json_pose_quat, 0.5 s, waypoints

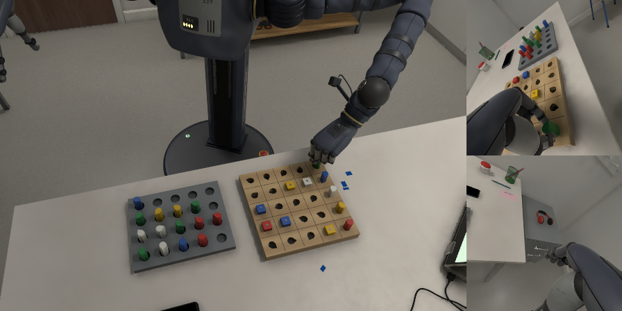R 475 -294 1062, 0 0 -100, 100 0 0, 96, tips 15 -12 123, 21 106 124, 4 106 125, -13 107 122, -28 104 102. L 324 404 799, 2 -1 -100, -77 63 -2, 5, tips 15 -32 124, 16 -59 125, 7 -45 62, -10 -43 56, -22 -42 51. Camera 944 346 1526, -60 -18 -78, -30 96 1
{"right": {"position": [0.475, -0.294, 1.062], "rotation": [0.001, -0.707, -0.707, 0.000], "gripper": 0.096, "thumb": [0.015, -0.012, 0.123], "index": [0.021, 0.106, 0.124], "middle": [0.004, 0.106, 0.125], "ring": [-0.013, 0.107, 0.122], "little": [-0.028, 0.104, 0.102]}, "left": {"position": [0.324, 0.404, 0.799], "rotation": [0.007, -0.428, 0.904, -0.007], "gripper": 0.005, "thumb": [0.015, -0.032, 0.124], "index": [0.016, -0.059, 0.125], "middle": [0.007, -0.045, 0.062], "ring": [-0.010, -0.043, 0.056], "little": [-0.022, -0.042, 0.051]}}

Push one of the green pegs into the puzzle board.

{"left": {"position": [0.325, 0.404, 0.791], "gripper": 0.000, "thumb": [0.016, -0.039, 0.122], "index": [0.017, -0.052, 0.123], "ring": [-0.011, -0.043, 0.056], "little": [-0.021, -0.042, 0.051]}}
